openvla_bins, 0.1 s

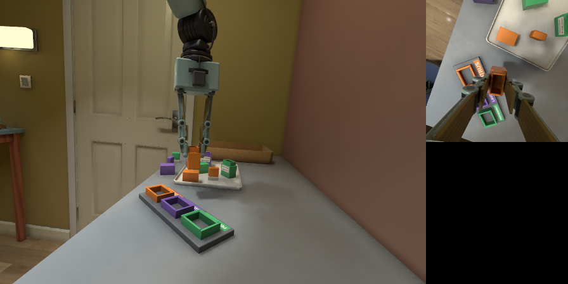R -57 19 579, -4 100 5, 97 3 25, 34. Base. Camera 252, 8 -99 -15

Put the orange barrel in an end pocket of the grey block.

118 129 121 132 113 127 36 128 128 128
